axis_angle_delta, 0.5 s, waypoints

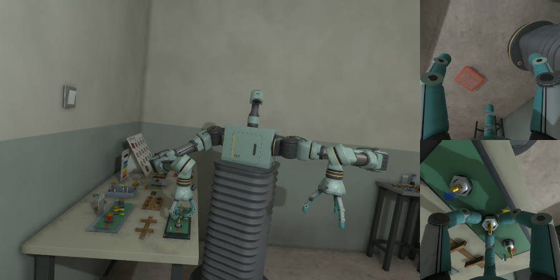R 455 -154 21, 0 -1 -100, 55 83 -1, 34, tips 0 -25 133, 21 13 132, -22 12 133. L 301 423 150, 0 0 -100, 7 -100 0, 142, tips 0 82 147, 71 -41 147, -71 -41 147. Base. Camera 1314 357 488, -90 -43 -11, -44 89 11

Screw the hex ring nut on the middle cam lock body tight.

right position: 0.0 0.0 0.1; rotation: 0.01 0.00 1.00 59.1; gripper: 3.4; thumb: 0.0 0.0 0.0; index: 0.0 0.1 0.0; middle: 0.0 0.0 0.0
left position: 0.0 0.0 0.0
base: 0.0 0.0 0.0
